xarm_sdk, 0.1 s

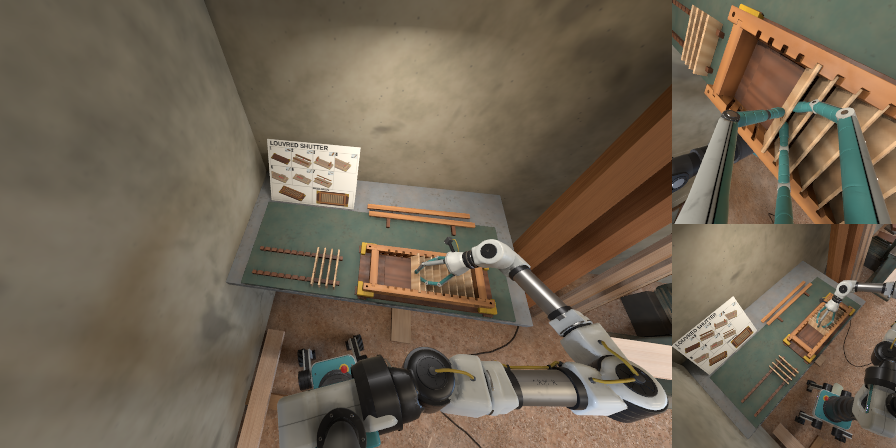R 357 -408 72, 20 53 -83, -28 -78 -56, 17, tips 0 -5 199, 18 10 199, -17 10 199. Base. Camera 116 -26 996, 50 -10 -86, -21 -98 -1
arm.set_servo_cartesian([357.3, -408.0, 72.1, -145.6, -0.4, -20.1])
arm.set_gripper_position(84)
arm.move_thumb(0.0, -4.8, 198.6)
arm.move_index(17.5, 10.4, 199.2)
arm.move_middle(-17.4, 10.0, 199.4)
base.move(0.0, 0.0, 0.0)

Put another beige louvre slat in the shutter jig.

arm.set_servo_cartesian([357.3, -406.7, 70.9, -145.6, -0.4, -20.1])
arm.set_gripper_position(15)
arm.move_thumb(0.0, -3.3, 198.6)
arm.move_index(17.0, 9.4, 199.7)
arm.move_middle(-17.4, 10.0, 200.4)
base.move(0.0, 0.1, 0.0)
